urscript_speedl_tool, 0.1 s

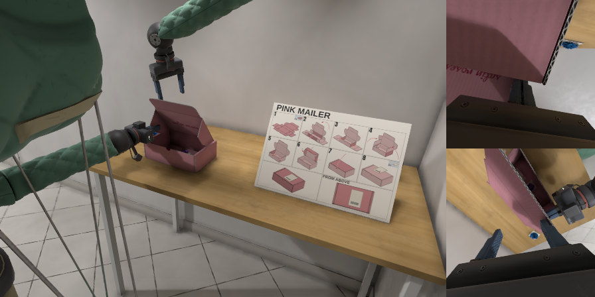R -185 300 1069, 9 98 18, -80 18 -57, 80. L -257 450 1096, 48 7 88, -88 1 48, 2. Base. Camera 562, 1 44 90, 100 -3 0

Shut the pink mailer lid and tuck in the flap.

speedl(in_tool([0.013, 0.051, 0.111, -0.50, 0.15, -0.52]), a=5) # right
rq_move(53) # right
speedl(in_tool([0.000, 0.000, 0.000, 0.00, 0.00, 0.00]), a=5) # left
rq_move(254) # left
set_base([0.000, 0.000, 0.00])
